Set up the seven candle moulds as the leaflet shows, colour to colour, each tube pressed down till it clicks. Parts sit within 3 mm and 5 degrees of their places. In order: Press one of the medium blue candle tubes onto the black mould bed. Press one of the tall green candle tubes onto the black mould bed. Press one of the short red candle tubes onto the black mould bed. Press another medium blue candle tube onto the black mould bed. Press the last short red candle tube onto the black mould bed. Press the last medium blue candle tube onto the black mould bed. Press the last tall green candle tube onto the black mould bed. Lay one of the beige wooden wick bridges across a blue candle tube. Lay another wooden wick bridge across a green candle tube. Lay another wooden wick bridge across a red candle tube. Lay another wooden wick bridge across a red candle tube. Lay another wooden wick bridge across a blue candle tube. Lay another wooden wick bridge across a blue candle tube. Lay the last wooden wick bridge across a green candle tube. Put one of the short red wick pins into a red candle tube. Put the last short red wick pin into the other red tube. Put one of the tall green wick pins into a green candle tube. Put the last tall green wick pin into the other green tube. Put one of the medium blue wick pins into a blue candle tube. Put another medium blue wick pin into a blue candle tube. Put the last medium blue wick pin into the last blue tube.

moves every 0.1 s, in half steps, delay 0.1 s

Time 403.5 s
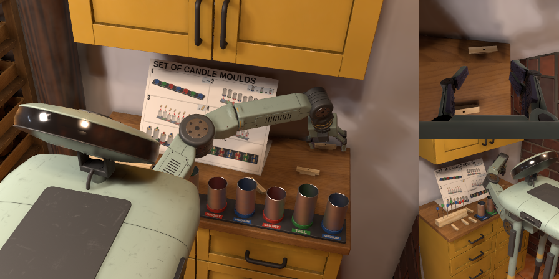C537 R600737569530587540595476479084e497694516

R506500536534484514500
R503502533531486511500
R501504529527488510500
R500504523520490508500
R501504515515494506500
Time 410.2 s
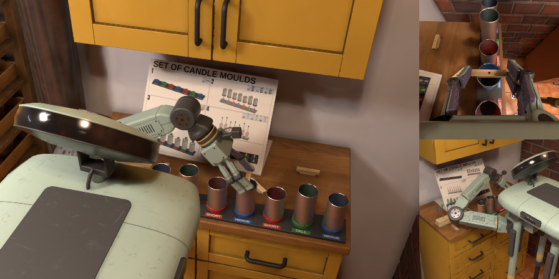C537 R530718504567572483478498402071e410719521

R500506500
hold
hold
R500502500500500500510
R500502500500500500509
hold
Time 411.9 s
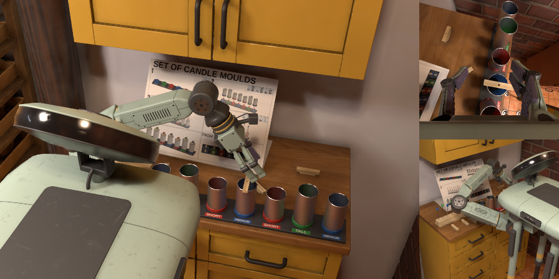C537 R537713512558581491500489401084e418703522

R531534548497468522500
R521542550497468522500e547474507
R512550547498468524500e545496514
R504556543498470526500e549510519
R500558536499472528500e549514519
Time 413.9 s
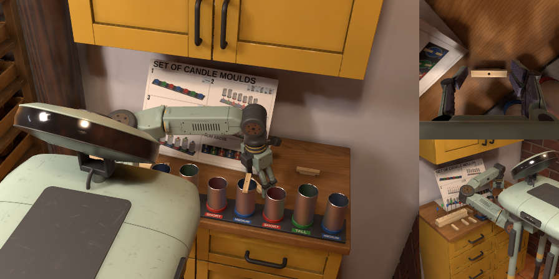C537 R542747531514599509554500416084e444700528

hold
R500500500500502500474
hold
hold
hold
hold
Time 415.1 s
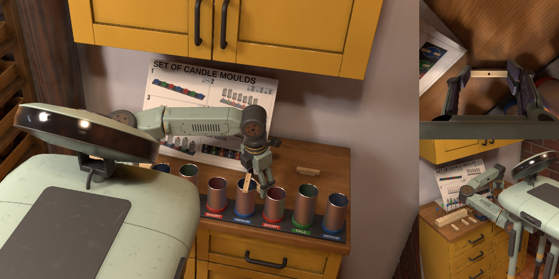C537 R542747531514599509554500416071e444700528

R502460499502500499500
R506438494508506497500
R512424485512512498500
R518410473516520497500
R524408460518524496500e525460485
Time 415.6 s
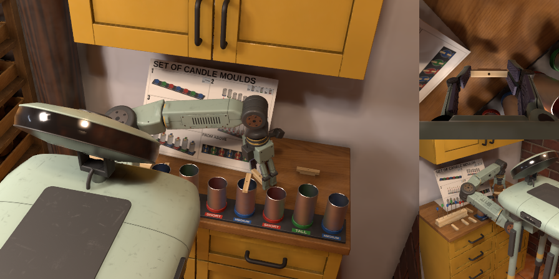C537 R544733528517598514549504413072e446691525

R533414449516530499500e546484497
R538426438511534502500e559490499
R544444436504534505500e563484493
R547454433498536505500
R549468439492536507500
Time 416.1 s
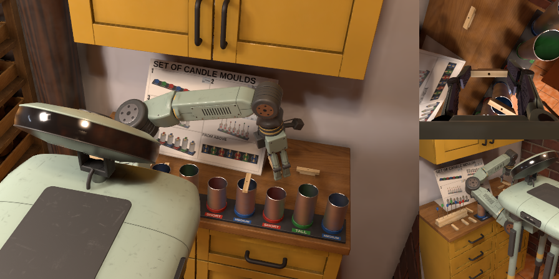C537 R552714515521596519525513404071e457687524

R550480443488536508500
R551494445487534506500
R548504450489532504500
R543512458491528503500
R537516466492524503500
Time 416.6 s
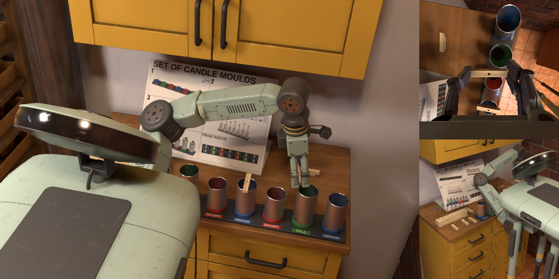C537 R565710500519598504493505400071e474687521

R528516478494518502500
R518514485496514501500
R510508492
hold
hold
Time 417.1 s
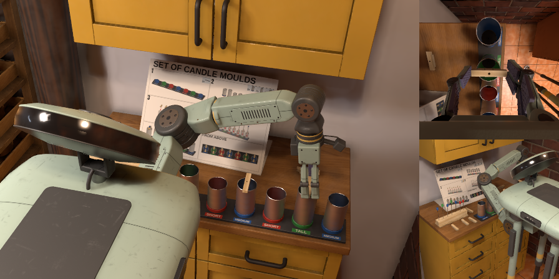C537 R572713494516599496478500402071e482690520

hold
R498502501
R498506501
R499508503
R501510502
R500512500
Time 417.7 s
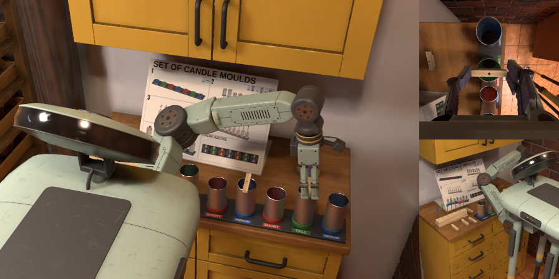C537 R571714495517599496478500402071e482690521

R500512500
R500508500
R500500500
hold
hold
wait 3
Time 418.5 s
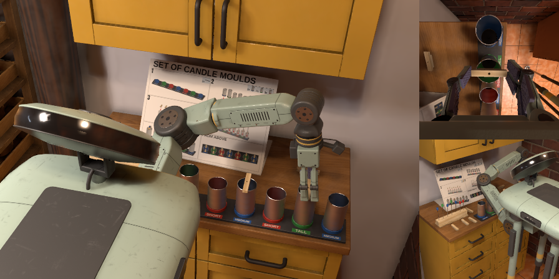C537 R571716495517599496478500402071e482691521

hold
R501498502
R501496502
hold
R501500502
R501502502
R501504502
R500506500
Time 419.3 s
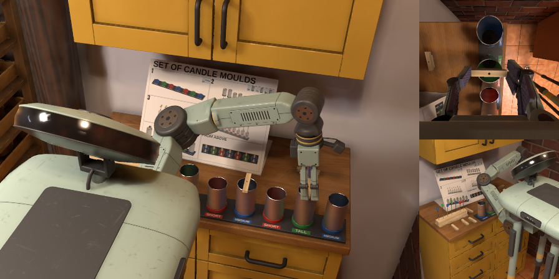C537 R571715495517599496478500402071e482691521

R500506500
R500500500
hold
hold
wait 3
R500500500500500500510
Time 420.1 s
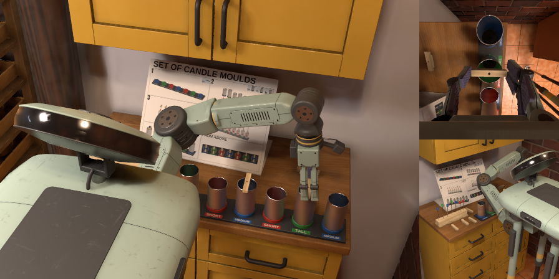C537 R571716495517599496478500402071e482691521

R500500500500500500509
hold
hold
hold
hold
R501482502
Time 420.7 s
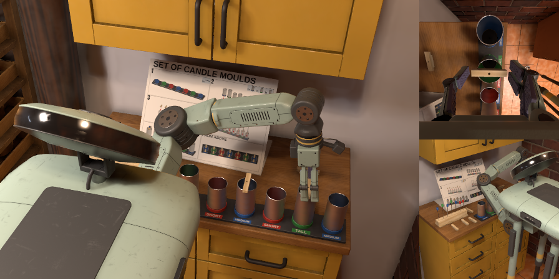C537 R571716495517599496478500402080e482691521

R504466505501496497500
R511464509503488497500
R520472516506478498504
R527482524509472497500
R531490529511466494500
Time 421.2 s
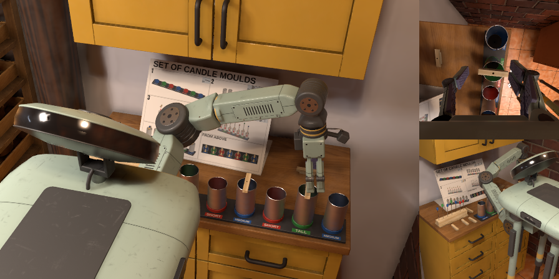C537 R575709498518598501489503401083e483687519

R528500533511464494500
R527508535511464494500
R522516535513464495500e516504497
R517522537511464496500e520518504
R515532539510464499500e518518502
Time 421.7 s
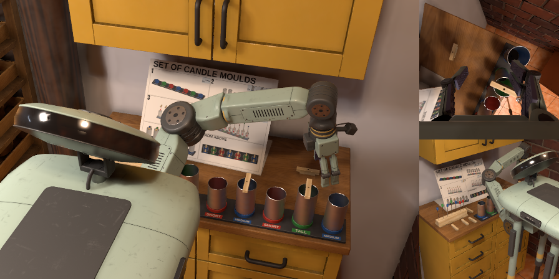C537 R581710506520597517522513403084e487683515

R512538542510464499500
R510538541508464499500
R507538544506464498500
R507536546504462499500
R506532549502462499500
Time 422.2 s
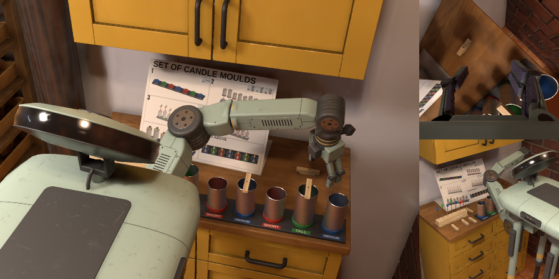C537 R584720518513595529552519417084e491686515

R504528549498464501500
R502524550496464499500
R503518552495462498500
R501514552494464496500
R499510553492464496500
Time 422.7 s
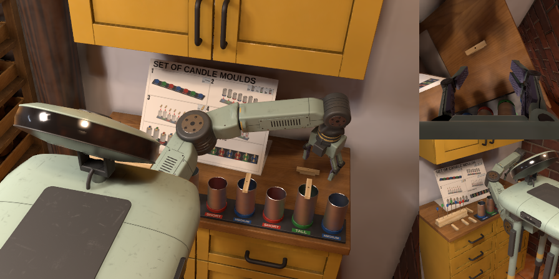C537 R586726531503596529577516439084e495690515

R498506556492464494500
R497504554492466494500
R494502551494466494500
R492502545494470494500
R494500538494476496500
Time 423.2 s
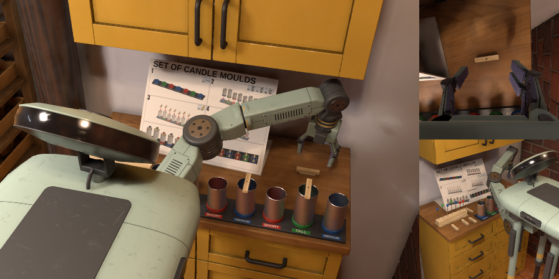C537 R585728545499598522593508465084e500693514

R495502527495482498500
R496502518497488497500
R496500512499494498500
hold
hold
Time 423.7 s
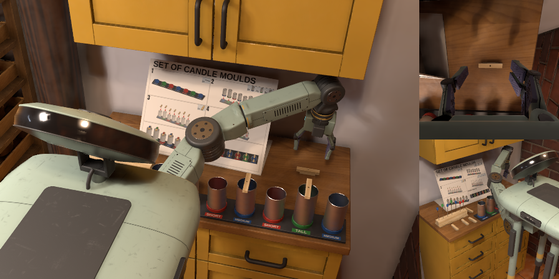C537 R583728550499598518597505477084e501694513

hold
hold
R502500499e497484492
Re495472487
Re497468484
Re497470484
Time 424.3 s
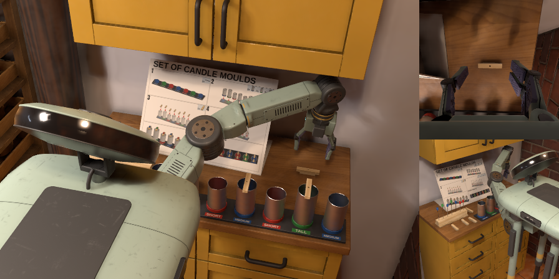C537 R584728550499598518597505476084e501689511

Re495474487
hold
hold
hold
R500504500
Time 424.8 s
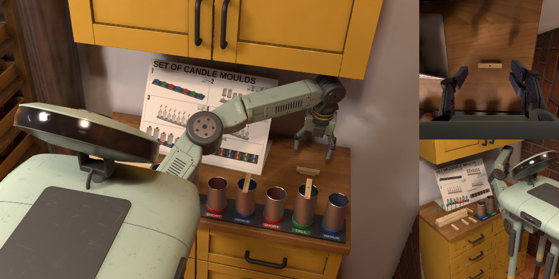C537 R584728550499598518597505477084e501686509

R503514501
R505528502497498499500
R504540501
R499544498500500500500
R497538497503500501500e487518517
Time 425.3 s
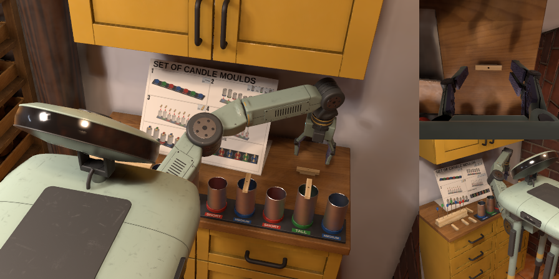C537 R584735550499598517597505477084e500689512

R496530499e489518517
R497516499e492512509
hold
hold
hold
R500518500
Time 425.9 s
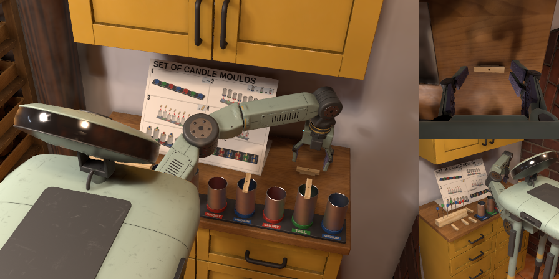C537 R584739550499598518597505477084e498691514

R499534503
R499538503
R500528500
R501516497
R500506500
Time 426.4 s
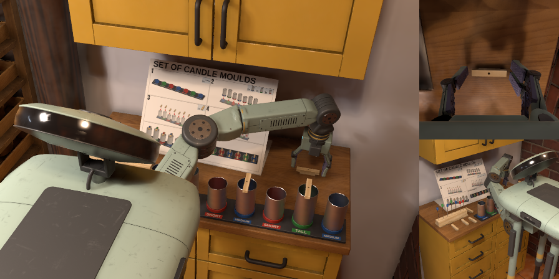C537 R583746550499598518597505477084e497694516

hold
R500500500500500500474
hold
hold
hold
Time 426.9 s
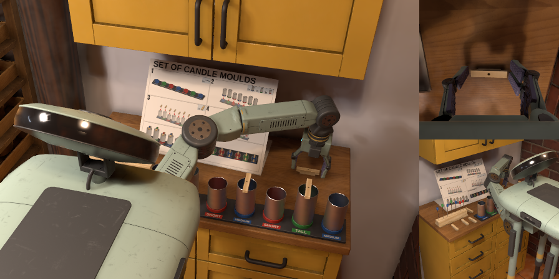C537 R584747550499598518597505477075e497694516

hold
hold
hold
hold
hold
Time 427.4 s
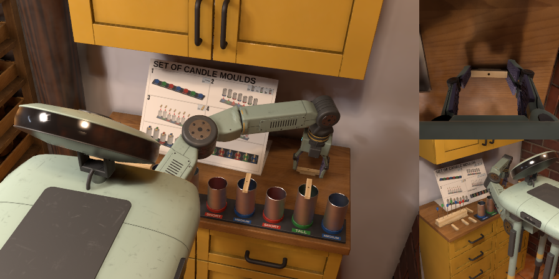C537 R584747550499598518597505477071e497694516

hold
R497480499
R494462494500504500500
R479454482503514501500e471482508
R464458468504524501500e446484521
R452462457504532501500e429488526
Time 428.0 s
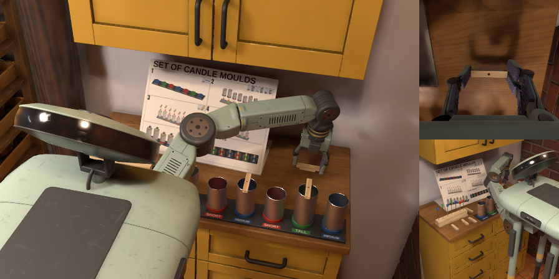C537 R581739548500598520595506471071e491690517

R445462449505536502500e426490523
R441464446506538504500e428502525
R439466445506540504500e431500519
R440466447506540504500e432490511
R440464447506538504500
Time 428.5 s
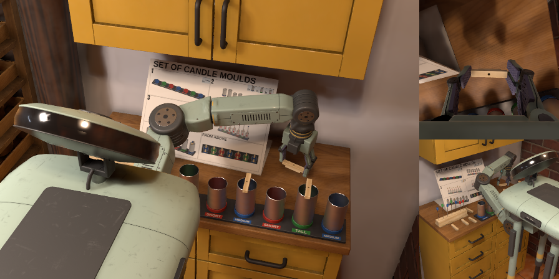C537 R566730534507597525580510441071e471688523

R437460445504540505500
R436458450502540506500
R433454453502540506500
R435454457499540504500
R433456459496540506500
